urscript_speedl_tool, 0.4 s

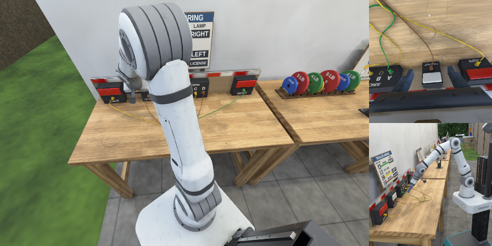R -234 478 621, -6 87 49, -99 -1 -10, 80. Base. Head -37 49. Camera 656, 0 75 66, 100 0 0

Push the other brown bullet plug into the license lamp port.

halt
